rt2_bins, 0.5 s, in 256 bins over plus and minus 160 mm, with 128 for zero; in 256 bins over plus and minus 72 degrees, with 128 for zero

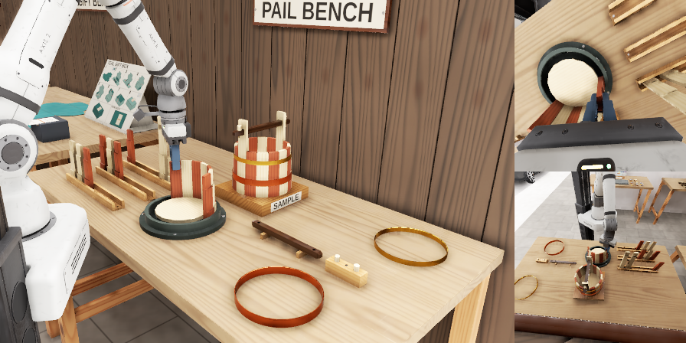R 402 -309 131, 0 0 -100, 98 21 0, 9. Base. Camera -790 -354 547, 93 -14 -35, -15 -99 1

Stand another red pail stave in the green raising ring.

0 128 128 130 128 128 128 189 128 128 128
